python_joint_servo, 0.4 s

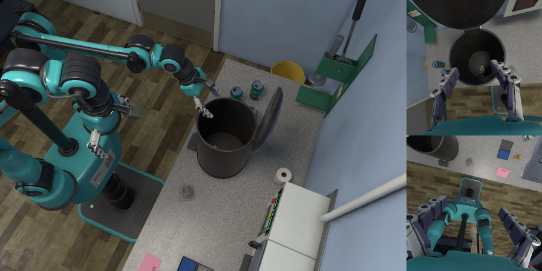R joints -26 3 49 0 90 26, 364 -15 683, 0 0 -100, 0 -100 0, 116. L joints 13 -8 93 0 60 -9, 520 294 482, 48 11 -87, 9 -99 -8, 78. Torso joints 338. Camera 713 -241 1399, -17 40 -90, 92 39 0
right.servo_j([-0.455, 0.061, 0.862, -0.001, 1.571, 0.454])
right.gripper.move(0.116)
left.servo_j([0.232, -0.146, 1.629, -0.001, 1.050, -0.166])
left.gripper.move(0.078)
torso.move(0.338)

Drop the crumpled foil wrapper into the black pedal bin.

finish()
